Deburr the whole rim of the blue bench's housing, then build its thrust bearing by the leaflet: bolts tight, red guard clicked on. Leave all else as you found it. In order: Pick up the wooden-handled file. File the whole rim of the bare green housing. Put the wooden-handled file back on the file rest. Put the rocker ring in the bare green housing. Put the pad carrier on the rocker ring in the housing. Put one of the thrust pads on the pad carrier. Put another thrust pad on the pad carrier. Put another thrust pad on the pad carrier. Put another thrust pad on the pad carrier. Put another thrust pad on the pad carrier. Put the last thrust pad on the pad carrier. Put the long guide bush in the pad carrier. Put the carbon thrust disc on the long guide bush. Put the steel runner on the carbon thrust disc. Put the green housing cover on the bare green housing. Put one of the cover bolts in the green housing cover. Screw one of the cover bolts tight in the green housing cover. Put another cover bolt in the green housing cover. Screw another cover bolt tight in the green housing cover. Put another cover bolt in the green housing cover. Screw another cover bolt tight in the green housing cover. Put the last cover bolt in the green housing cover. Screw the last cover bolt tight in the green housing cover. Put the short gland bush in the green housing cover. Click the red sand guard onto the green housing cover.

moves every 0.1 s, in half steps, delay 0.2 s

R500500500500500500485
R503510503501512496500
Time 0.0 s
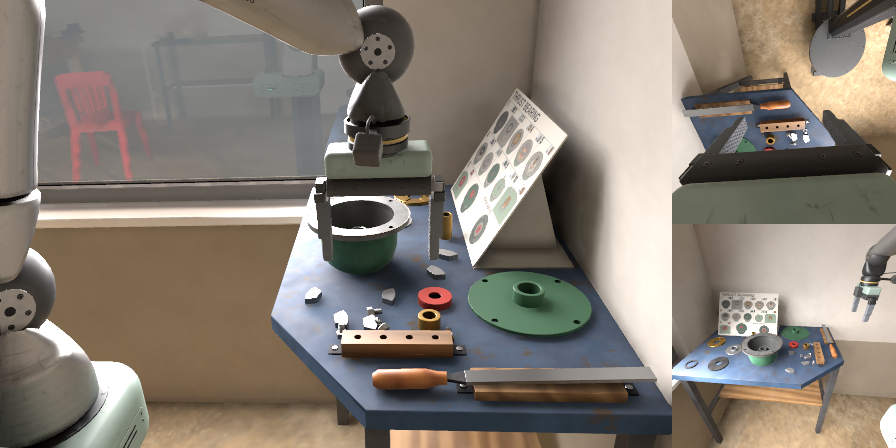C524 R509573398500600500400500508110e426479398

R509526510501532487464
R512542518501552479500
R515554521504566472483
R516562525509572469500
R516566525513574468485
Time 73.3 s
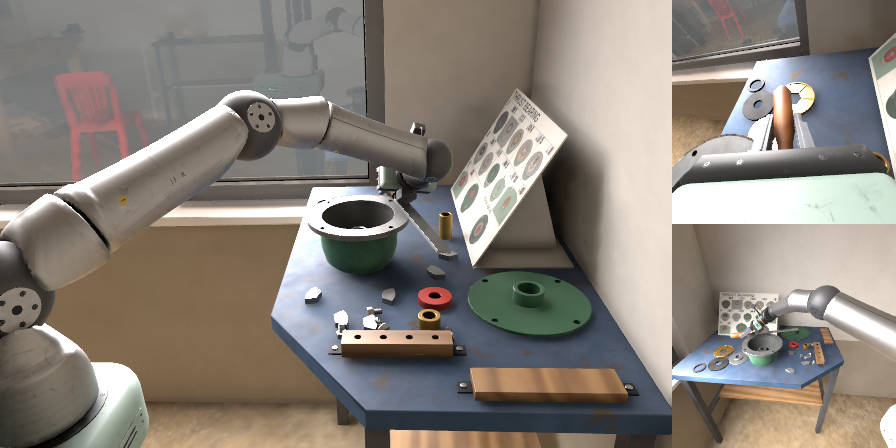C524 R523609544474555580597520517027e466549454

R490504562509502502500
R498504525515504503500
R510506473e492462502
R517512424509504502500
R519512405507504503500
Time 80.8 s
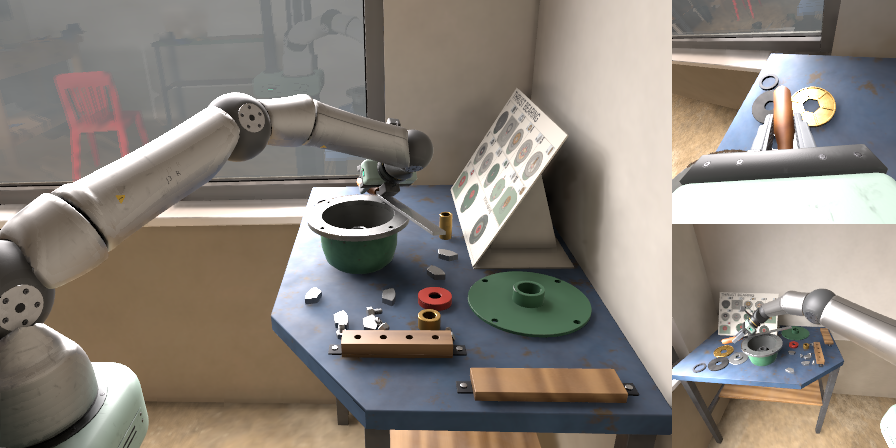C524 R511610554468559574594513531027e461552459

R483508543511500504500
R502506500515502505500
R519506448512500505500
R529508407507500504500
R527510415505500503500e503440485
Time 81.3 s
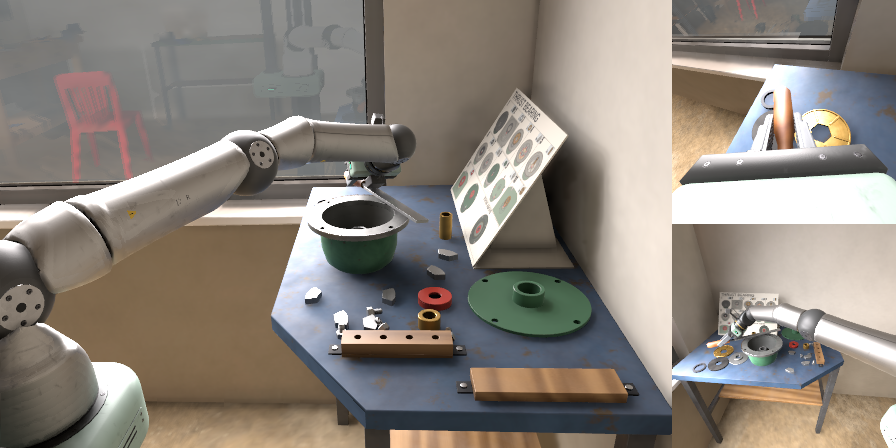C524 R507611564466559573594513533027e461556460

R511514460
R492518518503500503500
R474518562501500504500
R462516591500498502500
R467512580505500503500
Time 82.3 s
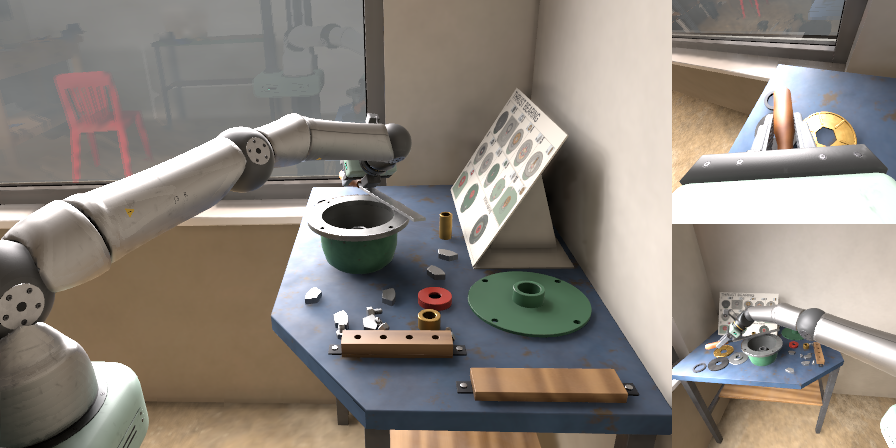C524 R504611564465559573593511535027e460554461

R514514466
R488516528503500503500
R470518575500500502500
R460516598
R471510569509502504500
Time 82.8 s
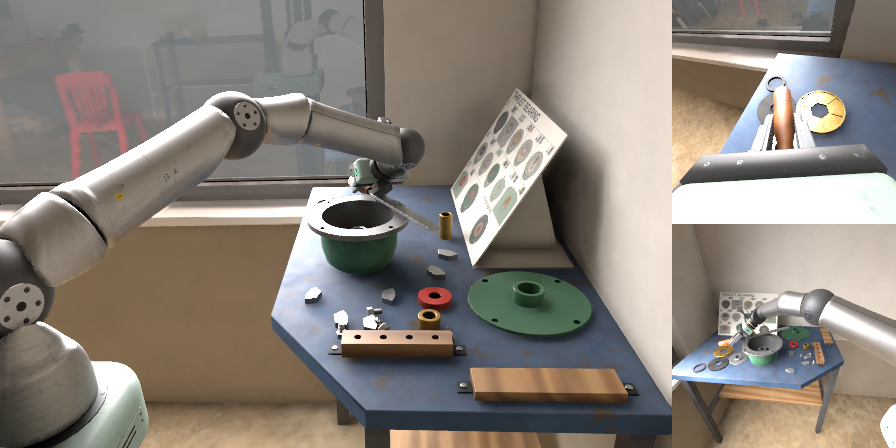C524 R507610557465560572593512535027e459553461

R491506523515502505500
R514506464512500505500
R532508410505500505500
R533506404505500505500
R518512444503500505500
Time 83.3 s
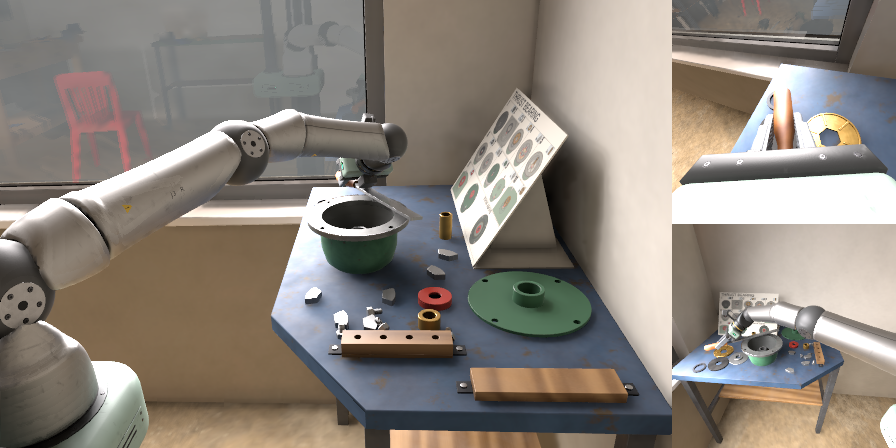C524 R503611562465560572593511536027e458550461

R497516503
R477518549501500504500
R463518579500498502500
R459514588502498501500
R471510567507500504500
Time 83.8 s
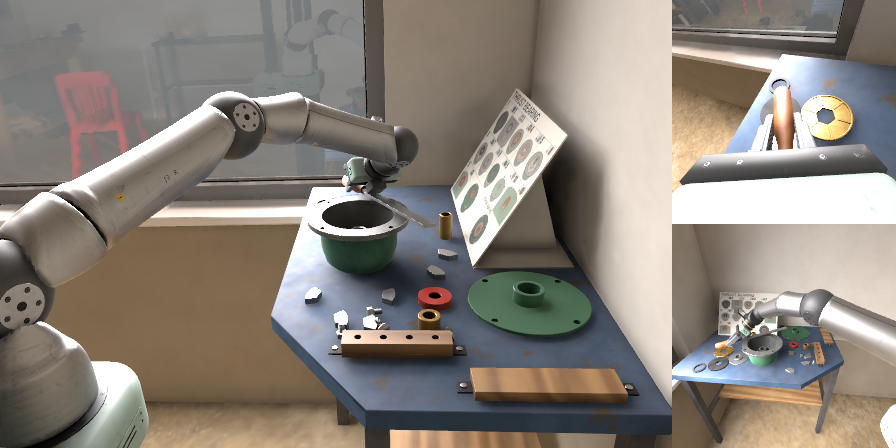C524 R503611560464561570592512537027e458553462

R488506529514500505500
R511504477514500505500e500472498
R530504425508498506500e498430490
R539506394505496505500
R534508416505498505500
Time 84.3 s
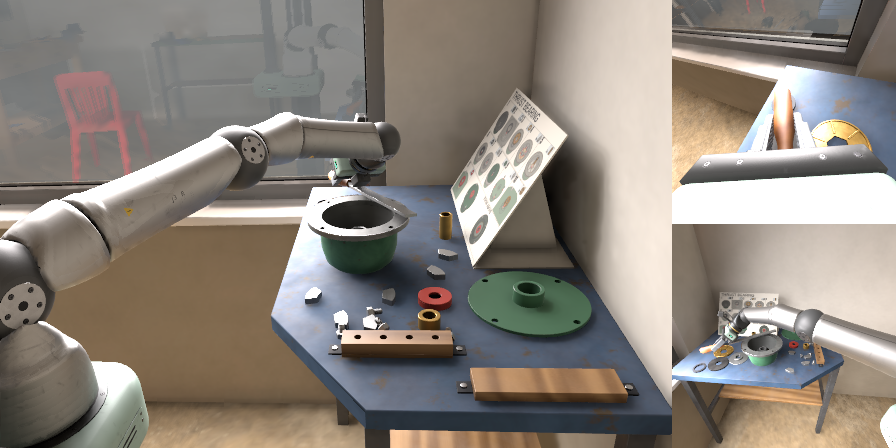C524 R498611566463560570591511539027e457554463

R512512464
R486518520501498504500
R463520560500496502500
R447518589500494502500
R451512581505496503500
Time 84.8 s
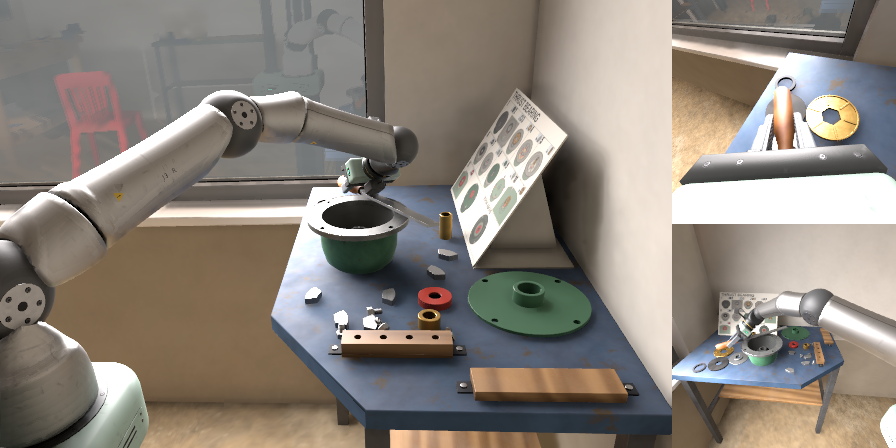C524 R501611557461561569590511542027e457551462

R474506545512500505500
R493504514514502507500
hold
hold
hold
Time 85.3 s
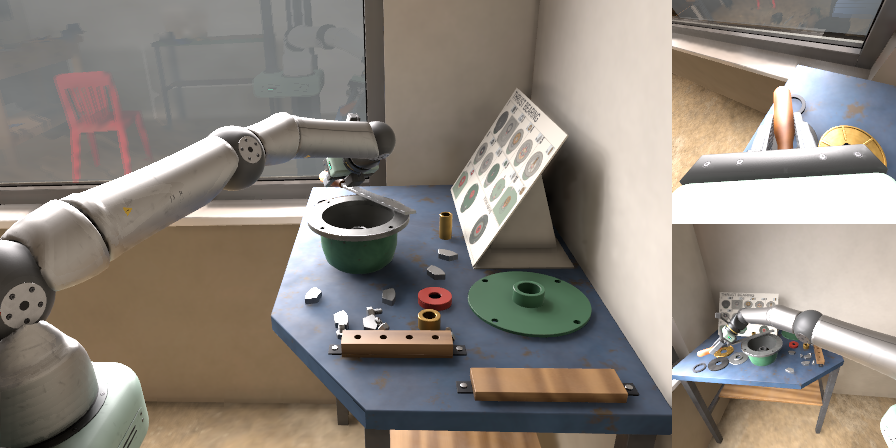C524 R492612570459561568589510545027e457561464

R528504444508500508500
R553500385506496509500
R545502397e517442475
R517512459503498505500
R481518523
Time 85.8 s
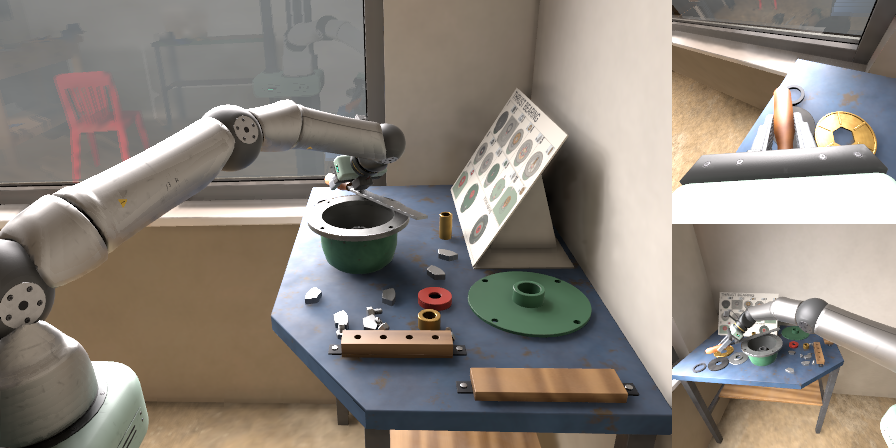C524 R499610555457560568588511546027e458547460

R456520568501498504500
R442520592499498502500
R444516585
R468508549510500506500
R499504504512500507500
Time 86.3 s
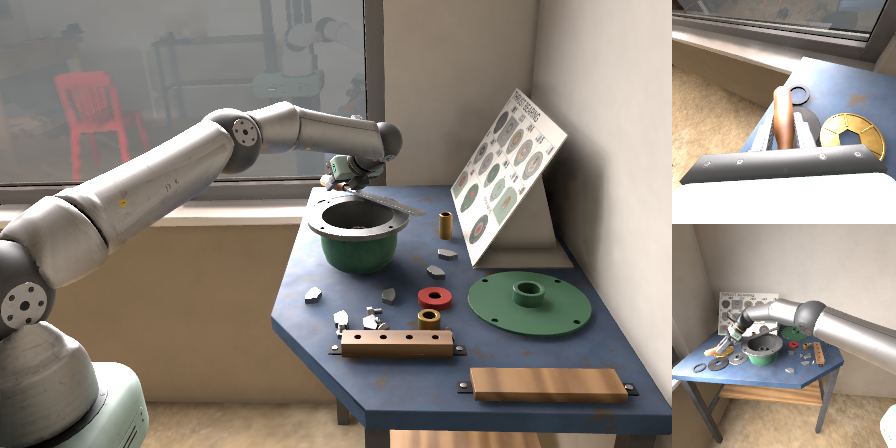C524 R490612567455562564587512548027e455560465

R534502443510500506500
R559502392503500505500
R553504395501500506500e517438475
R526510446e511480487
R492518510501500504500e501516504
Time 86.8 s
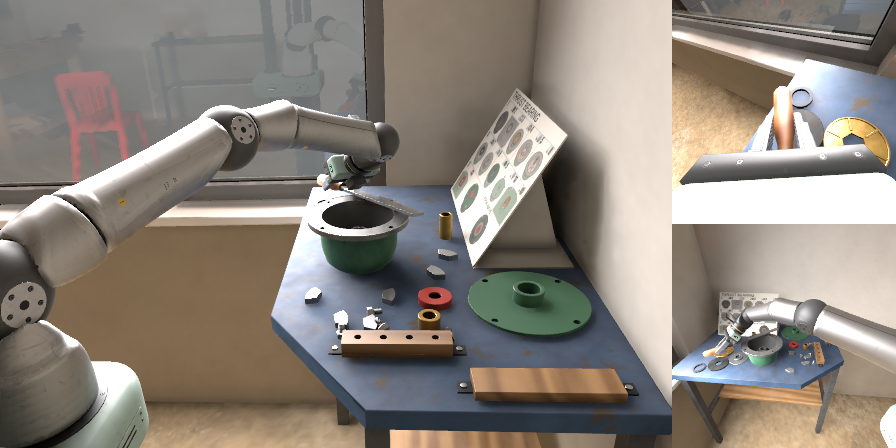C524 R495611556455561565586512549027e456547461

R461522563499502502500e491546523
R437526597499500502500
R438522593
R467512553508502506500
R502504501512504507500
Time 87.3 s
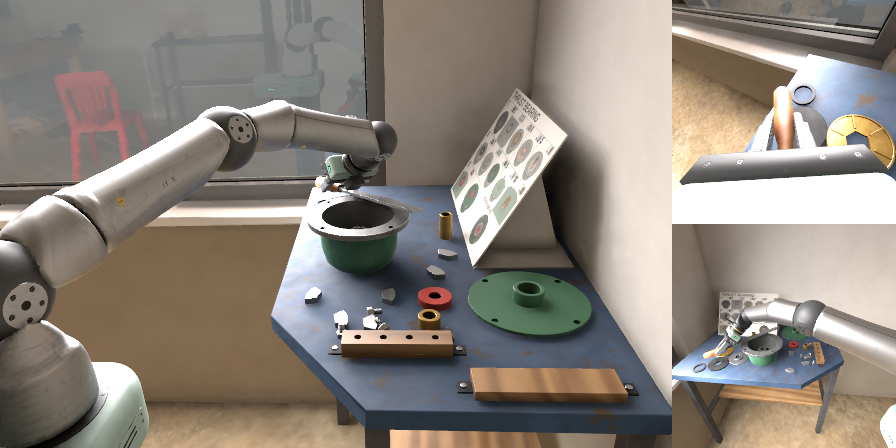C524 R486614568455565561586513550027e454560466

R538498435510502506500
R562498387503502505500
R556500396501502506500
R527508448
R487518513501498504500
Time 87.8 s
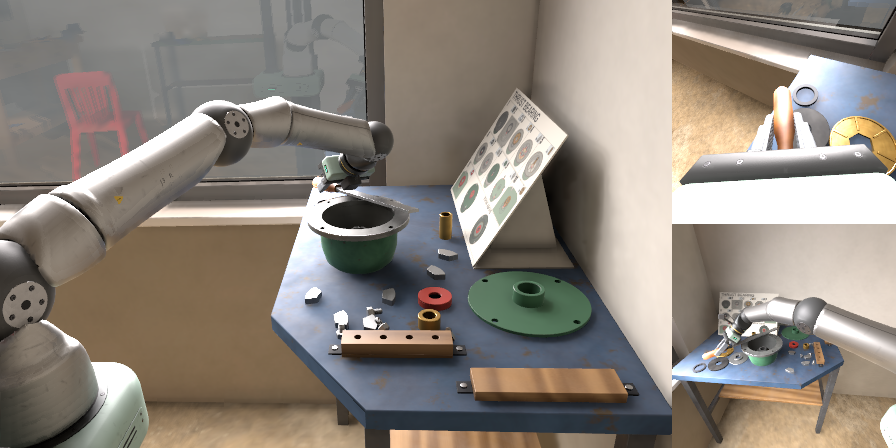C524 R493611556456564563586512549027e454545462

R451526569499498502500
R426528604499498502500
R436522587503498503500
R471510542510500506500
R513500478512500507500e503478495
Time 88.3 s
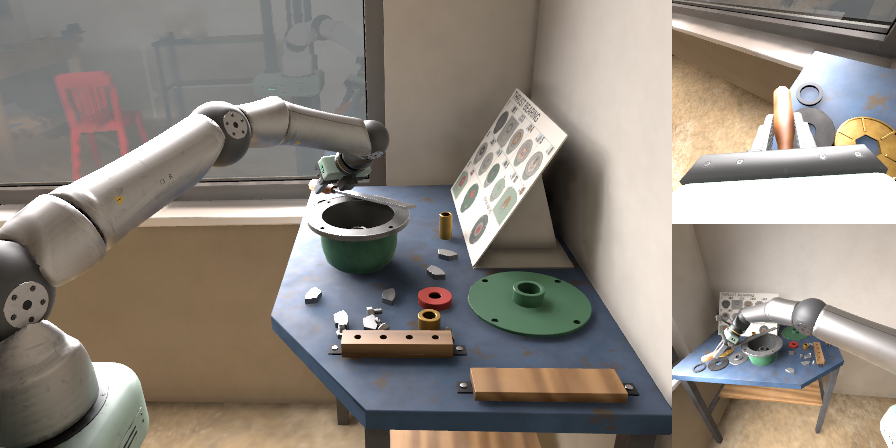C524 R482615568454567559585513551027e451558467

R552494414508500506500e508430484
R568492379503500505500
R547500413
R510512475503500505500
R452526557501496504500
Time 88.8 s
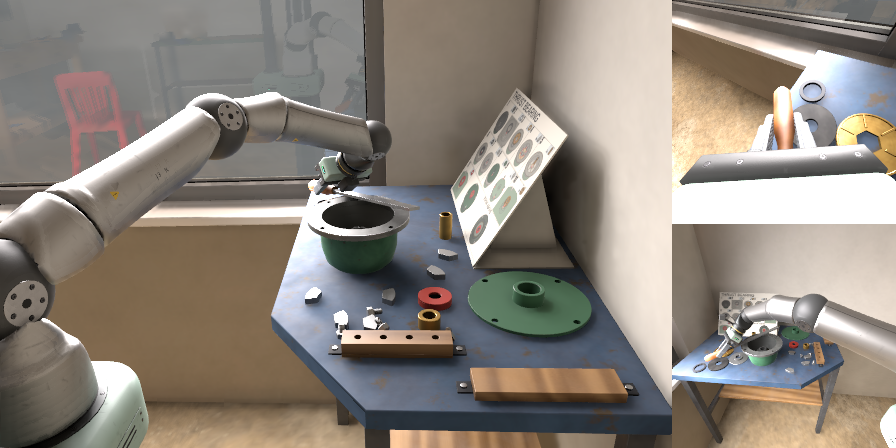C524 R489612554453565559584512553027e452544463

R402534616499492502500
R421528591503494503500
R477508524512500507500
R542492436510498508500
R579488374506494507500e533432465
